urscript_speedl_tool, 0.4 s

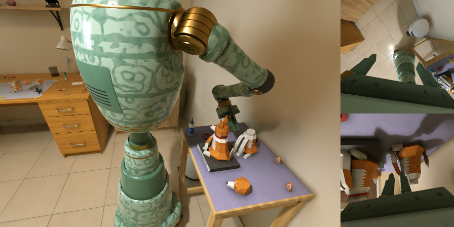R 350 497 661, 32 65 -69, 89 4 45, 16. L -73 242 1144, 0 100 0, 81 0 -58, 110. Base. Camera 606, 1 53 85, 100 -3 0

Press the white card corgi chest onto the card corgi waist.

speedl(in_tool([-0.129, 0.046, -0.018, -0.04, 0.68, 0.00]), a=5) # right
rq_move(229) # right
speedl(in_tool([0.000, 0.000, 0.000, 0.00, 0.00, 0.00]), a=5) # left
rq_move(0) # left
set_base([0.000, 0.000, 0.000])
